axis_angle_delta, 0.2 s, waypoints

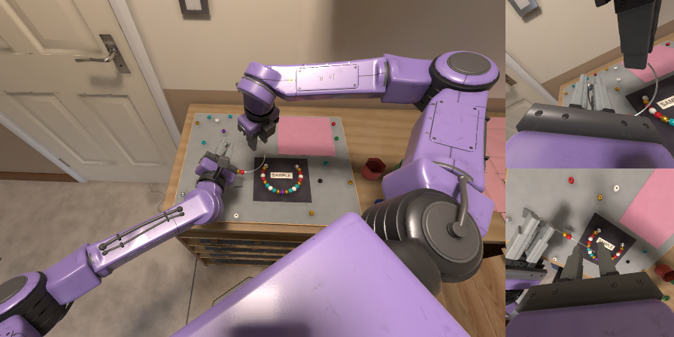R 446 -269 988, 9 -5 -99, 11 -99 6, 30. L 495 -193 972, 72 -68 -14, -63 -56 -54, 13. Base. Head -32 58. Camera 109 -38 1505, 44 -28 -85, -54 -84 0

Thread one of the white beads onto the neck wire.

right position: -2.5 4.2 3.4; rotation: 0.15 -0.92 -0.36 6.2
left position: 1.5 1.5 0.0; gripper: 0.0
